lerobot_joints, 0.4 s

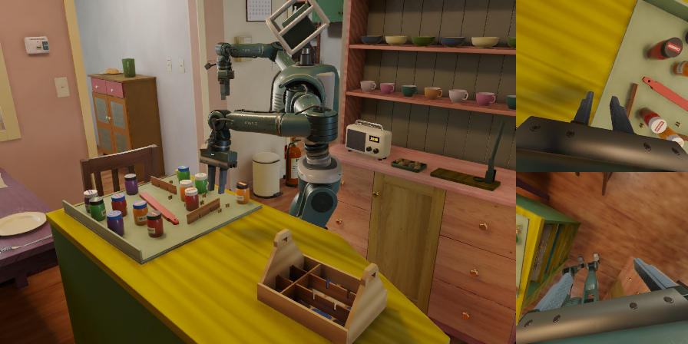R joints 139 62 -124 110 -67 93 -138, 399 -310 302, 0 0 -100, 0 -100 0, 110. L joints 95 105 -97 125 78 -87 80, 298 478 151, 9 14 -99, 86 -51 1, 30. Torso joints 476. Base. Camera 54 1612 624, 9 -93 -34, -100 -10 -1
{"right_j1.pos": 139.0, "right_j2.pos": 62.0, "right_j3.pos": -123.7, "right_j4.pos": 109.6, "right_j5.pos": -66.6, "right_j6.pos": 93.4, "right_j7.pos": -138.3, "right_grip.pos": 100, "left_j1.pos": 94.9, "left_j2.pos": 104.7, "left_j3.pos": -97.1, "left_j4.pos": 124.9, "left_j5.pos": 78.4, "left_j6.pos": -86.8, "left_j7.pos": 79.8, "left_grip.pos": 27, "t1.pos": 475.6, "forward.pos": 0.0, "left.pos": 0.0, "turn_left.pos": 0.0}

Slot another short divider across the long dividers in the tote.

{"right_j1.pos": 138.9, "right_j2.pos": 62.0, "right_j3.pos": -123.8, "right_j4.pos": 109.7, "right_j5.pos": -66.6, "right_j6.pos": 93.3, "right_j7.pos": -138.3, "right_grip.pos": 100, "left_j1.pos": 91.5, "left_j2.pos": 87.2, "left_j3.pos": -100.2, "left_j4.pos": 125.7, "left_j5.pos": 73.7, "left_j6.pos": -84.5, "left_j7.pos": 100.5, "left_grip.pos": 27, "t1.pos": 476.1, "forward.pos": 0.0, "left.pos": -0.1, "turn_left.pos": 0.0}
